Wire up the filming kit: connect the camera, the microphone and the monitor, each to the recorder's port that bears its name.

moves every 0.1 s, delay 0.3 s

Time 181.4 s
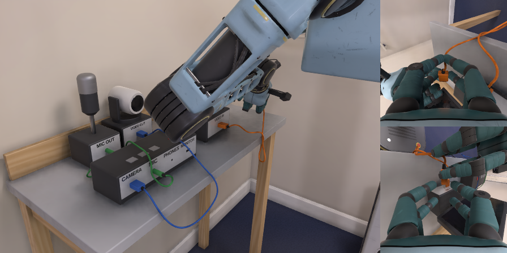C523 R546574489467571437457430443024t519480631i519520631m481520631r481480631e636507520 L555578477520564574457574447000t519505631i519495631m481485631r481515630e500545374

R467444471512494512500t500505500i500495500m500495500r500505500e485490506 L460512446482499515500
R464445467513493513500t500505500i500495500m500495500r500505500e478491508 L457513441480499516500
R461453464515493515500t500505500m500495500r500505500e470493509 L456514440480499516500
R457464461517492516500t500502500i500496499m500496499r500504499 L457514440479499516500
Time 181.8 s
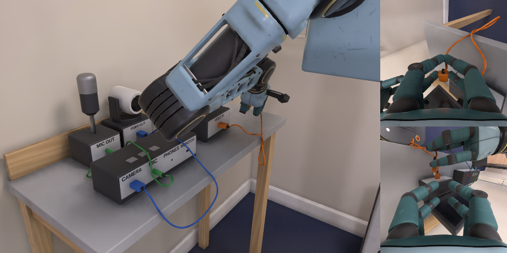C523 R543558489464573442465432436015t519484631i519516631m481516631r481485631e637503520 L551580471516570569453567442000t519505631i519495631m481485631r481515630e496543371

R452477456519491517500t500508496i500487494m500487494r500514494 L456515440479499517500
R447488453521491518500t500503499i500496498m500496498r500504498 L456515441479499517500
R444495450523490519500t500506497i500491496m500491496r500510496 L457515443479499516500
R444498449524490518500t500509496i500487494m500486493r500514493 L461516446480499515500
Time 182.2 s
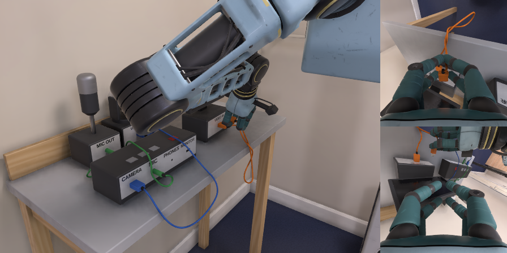C523 R529542477456576452483440422006t519489631i519511631m481511631r481490631e627500523 L536585450500586551444542429000t519505631i519495631m481485631r481515630e489536361

R444499449525490518500t500508496i500488494r500514493 L468517457484499512500
R445501450525491517500t500507497i500490495m500488494r500512494 L477518470489500508500
R450507454523492515500t500497501i500503502m500501501r500499501e431498469 L487513484493500505500
R457517461520493512500t500501500i500497500m500496499r500504499e443501468 L495507492
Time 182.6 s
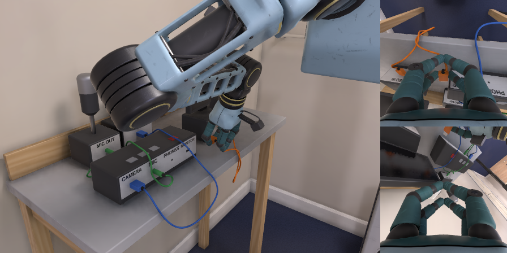C523 R509539461445576466504462408000t519493629i519505628m481506629r481495629e602500523 L521591429483594529439513422000t519505631i519495631m481485631r481515630e486530352

R470534473515495509500t500505498i500492496m500491496r500510495
R484551484509497506500i500491496r500510495
R494564493t500498502i500504502m500503502r500496502
R500570498r500496502
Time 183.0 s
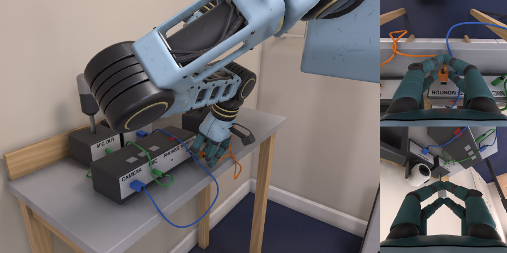C523 R490541444434573481519491402000t519492630i519506629m481507630r481494630e577499512 L514596421476595519439500421000t519504631i519495631m481485631r481515630e486529349

R502567500
R503559501
R503546500r500499500
R503534501
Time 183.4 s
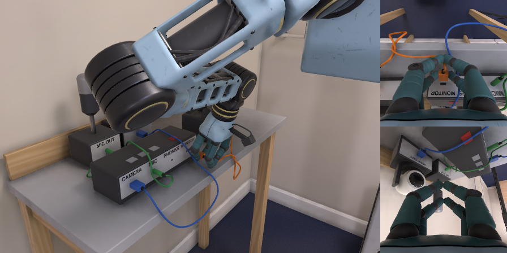C523 R485560440431571484522500402000t519491631i519507630m481508631r481492631e572509507 L514596421476595519439500421000t519504631i519495631m481485631r481515630e486529349

R503523501
R502514501
R502508500
L500500500
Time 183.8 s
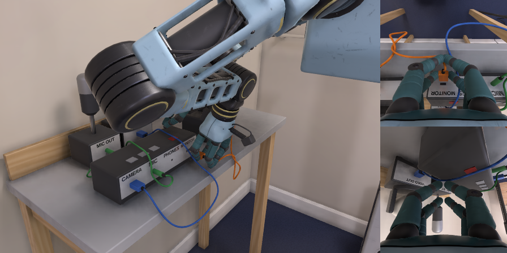C523 R485578440431571484522500402002t519491631i519509631m481509631r481491631e573519504 L514596421476595519439500421000t519505631i519495631m481485631r481515630e486529349

hold
Ri500502501
Rt501499500
hold
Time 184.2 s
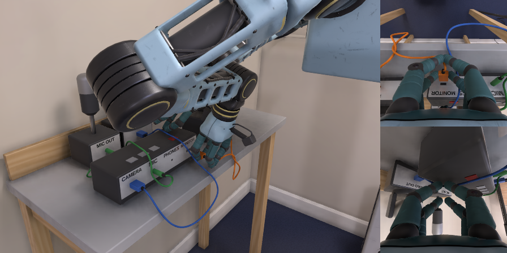C523 R486580440430570484522500402002t518491631i519508631m481509631r481491631e574521503 L515596421476595519439500421000t519505631i519495631m481485631r481515630e486529349

hold
L500500501
Ri500503502 L500500502
hold
Ri500504502
R502507501501500499500
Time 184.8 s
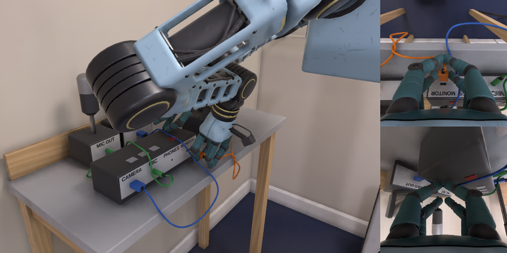C523 R486580440431570484522500402002t518490631i519508630m481509631r481491631e573521503 L514596421476595519439500421000t519505631i519495631m481485631r481515630e486529349

hold
Ri500505502
Rt502500501
L501499500
Ri500506503 L499499501
L496498502500501500500
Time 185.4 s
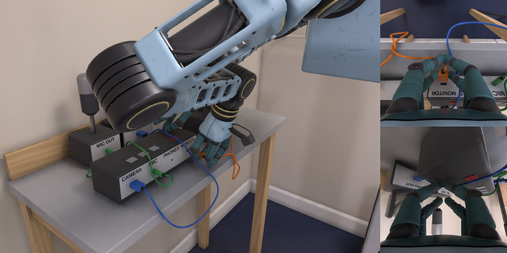C523 R486580440431570485522501402002t518490631i519508630m481509631r481491631e573521503 L514596421476595519439500421000t519505631i519495631m481485631r481515630e486529349

L494498504500502500500
L493498505
L493499506
Rt502499500 L493500506
Ri500506503 L492500507
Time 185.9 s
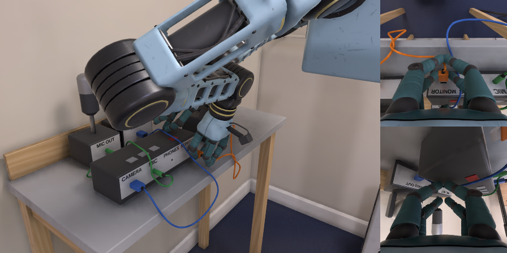C523 R486580440431570485522501402002t518491631i519509631m481509631r481491631e573520503 L513595422476595519438500422000t519505631i519495631m481485631r481515630e485528349

L490499507
R501508501i500507503 L490499507501500500500e497495503
Ri500508502
hold
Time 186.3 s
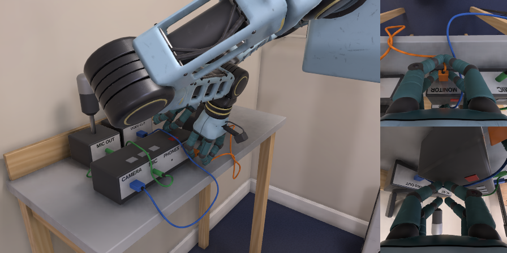C523 R486580440431570485522501402002t519490631i519508631m481509631r481491631e573520503 L511595424476595519437500422000t519505631i519495631m481485631r481515630e485528350

hold
L497500503
Ri500508503 L499500501
L501499499m500539473
L503499498
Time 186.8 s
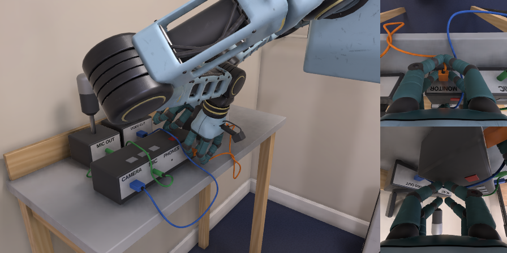C523 R486580440430570485522501402002t519491631i519509631m481509631r481491631e573521503 L510595424477595519437501422000t519505631i519495631m481485631r481515630e484527350

Ri500509503
hold
hold
R502502500 Lt500476484i500535473m500536477r500465479
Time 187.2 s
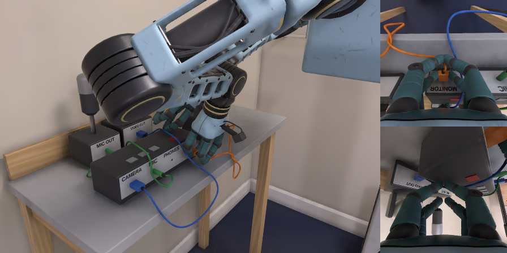C523 R486580440431570485522501403002t519491631i519509631m481509631r481491631e573520503 L510595424476595520437500422000t519505631i519495631m481485631r481515630e484527350

R502497500t501498501 Lt500492493i500516488m500521489r500480490
R502492500t501497501 Lt500511499i500491498m500500498r500501499
R502488500 Lt500518500i500481500m500492500r500508501
R502489500t499500500i500497499e498491502 Lt499520501i500479501m500492500r500509501
Ri500494498 Lt500512502i500485502m500492501r500509502
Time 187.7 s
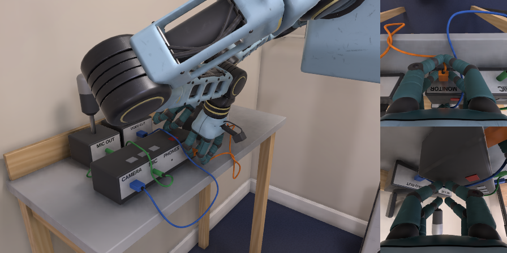C523 R486579440431571485522501402005t519491631i519512632m481509631r481491631e573520503 L510595424476595520437501422000t519505630i519495631m481484631r481515630e484527350

Ri500493498 Lt500503501i500494501m500497501r500504501
Li500499500r500501500
Rt500501500 Lt500498499i500504499m500505499r500494499
Lt500494498i500510497m500511497r500489497
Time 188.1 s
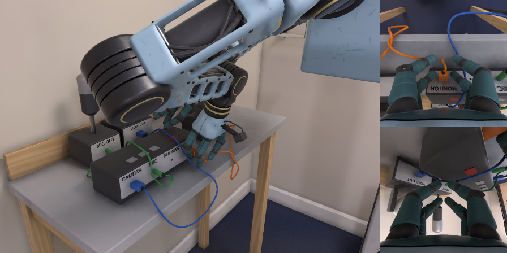C523 R486576440431571485522501402009t519489631i519514633m481509631r481491631e573518504 L511595424476595520437501422031t519524631i519477631m481477631r481523631e484527350

Lt500496499i500508499m500508498r500491498
Lt500498500i500504500m500504499r500496499
Lm500501500
R501500501 Li500499501
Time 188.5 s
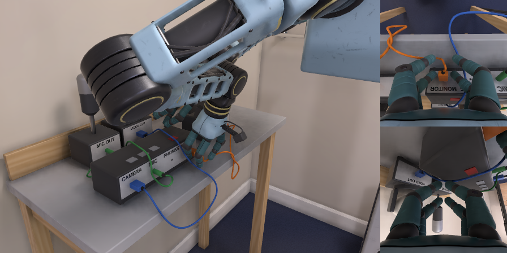C523 R486576440431571485522501402003t519490631i519510631m481509631r481491631e573518504 L510595424476595520437501422027t519522630i519479630m481480630r481520631e484527350

L502500500m500500501r500500501
Li500499501
Li500499500
Li500499500
hold
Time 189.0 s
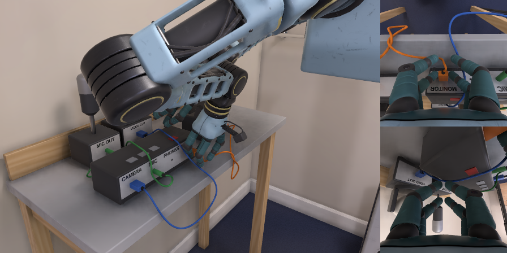C523 R486576441431571485522500402003t519491631i519510631m481509631r481491631e573518504 L511595424476595520437501422021t519520630i519483630m481482630r481518630e484527350

hold
Li500499500m500499500r500501500
Lt500503500i500497500m500497500r500503500
Lt500505500i500494500m500494500r500506500
Lt500505500i500493500m500494500r500507500
Lt500503501m500495500
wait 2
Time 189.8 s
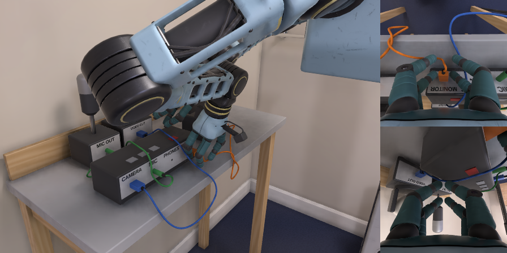C523 R486576441431571485522501402003t519491631i519510631m481509631r481491631e573518504 L511595424476595520437501422029t519524630i519478631m481478631r481521631e485527350

hold
R501498500 L501498499
R501494500e500494500 L501494499e500494501
R501487500e500487500 L501487500e500487501
R501479500e501480500 L501480500e500480502
R502473500e500475501 L501474500e500476501
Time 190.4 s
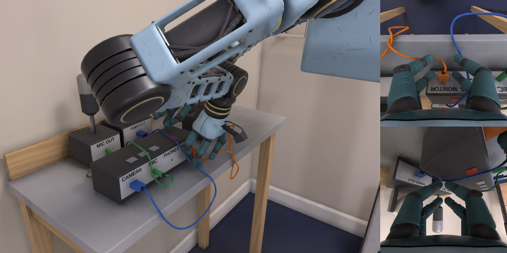C523 R486576441431571485522500402003t519491631i519510631m481509631r481491631e573518504 L511595424476595520437501422035t519526631i519475631m481474631r481525631e484527350

R502469500e500472502 L501469500e499474501
R501472500e500474501 L501472500e499475501
R501474500e500476500 L501474500e500476501
R501475500e500476500 L501476500e500476501
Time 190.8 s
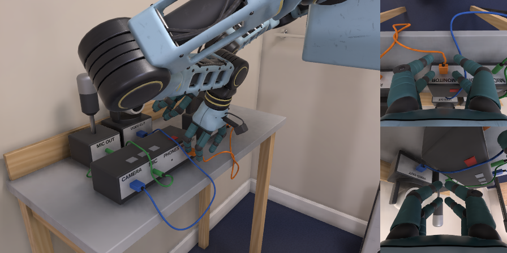C523 R486570441431571485522500402003t519491631i519510631m481509631r481491631e573512504 L511589424476595520437501422035t519526631i519474631m481474631r481526631e484521350

R501476500e500476500 L501476500e500476501
R501476499e500476500 L501476499e500476501
R501477499e500477500 L501476499e500477500
R501477500e500478500 L501477500e500478501
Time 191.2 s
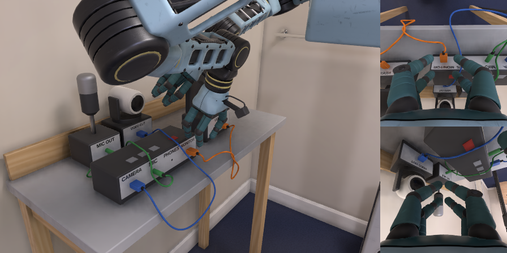C523 R486560441431571485522500402003t519491631i519510631m481509631r481491631e573502505 L511579424476595520437501422035t519526631i519474631m481474631r481526631e484512350

R501478500e500478500 L501479500e501479501
R502478500e500478500 L501478500e501478501
R502477500e500477500 L502477500e500477501
R502476500e500477500 L502476500e500477501
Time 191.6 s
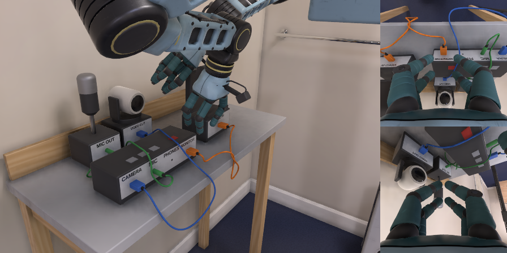C523 R486552441431571485522501402003t519491631i519510631m481509631r481491631e573494505 L511571424476595520437501422035t519526631i519474631m481474631r481526631e484504350

R501476500e500477500 L502476500e500477501
R501477500e500477500 L501477500e500477501
R501480499e500479499 L501480500e501478501
R501485499e500482498 L501486500e501481501
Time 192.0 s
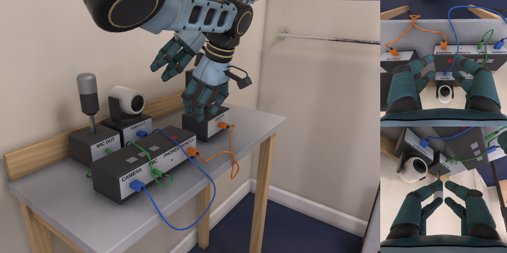C523 R486544441431571485522501402003t519491631i519510631m481509631r481491631e573486505 L511563424476595520437501422035t519526631i519474631m481474631r481526631e484496350

hold
L501497499
hold
hold
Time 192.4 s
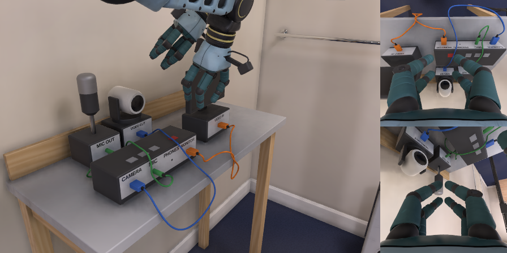C523 R486537441431571485522500402003t519491631i519510631m481509631r481491631e573479504 L511556424476595520437501422035t519526631i519474631m481474631r481526631e484488350

hold
R503494502t500498500i500501500m500502500r500498500
R505488504t500486500i500513500m500514500r500486500
R506484505
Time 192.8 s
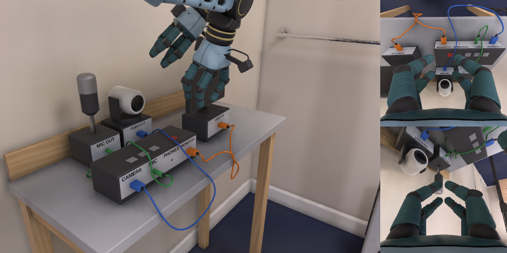C523 R486536441431571485522500402003t519491631i519510631m481509631r481491631e573478504 L511555424476595520437501422035t519526631i519474631m481474631r481526631e484487350

R506483505
R506484505
R505484505
R505484505
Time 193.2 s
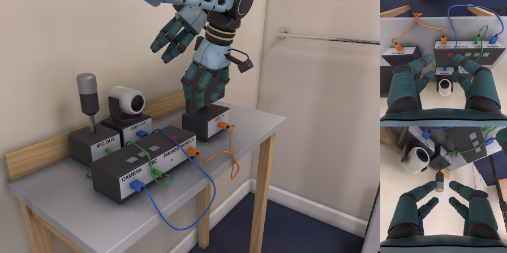C523 R487533442431571485522501402025t519479632i519520632m481520632r481480631e574476506 L511555424476595520437501422035t519526631i519474631m481474631r481526631e484487350

R505485505
R504489504
R503494502
hold
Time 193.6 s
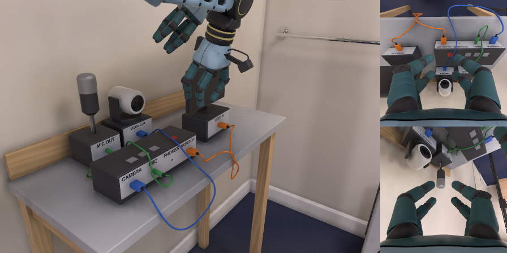C523 R488527444431571485522501402030t519477631i519523631m481523631r481477631e576473508 L511555424476595520437501422035t519526631i519474631m481474631r481526631e484487350

hold
hold
hold
hold
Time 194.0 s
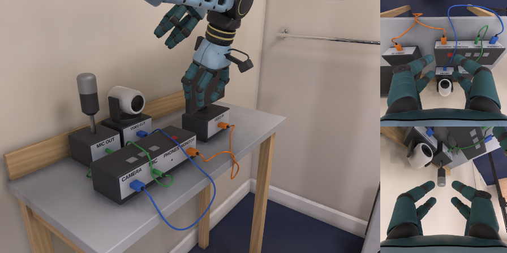C523 R489525445431571485522500402030t519477631i519523631m481523631r481477631e576471509 L511555424476595520437501422035t519526631i519474631m481474631r481526631e484487350

hold
hold
hold
hold
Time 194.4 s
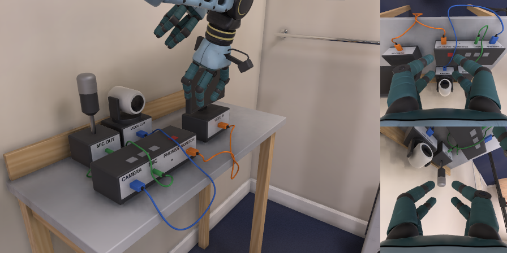C523 R489525445431571485522500402030t519477631i519523631m481523631r481477631e576471509 L511555424476595520437501422035t519526631i519474631m481474631r481526631e484487350

hold
hold
hold
hold
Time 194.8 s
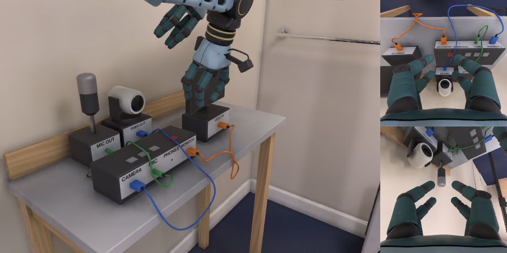C523 R489525445431571485522500402030t519477631i519523631m481523631r481477631e576471509 L511555424476595520437501422035t519526631i519474631m481474631r481526631e484487350

done
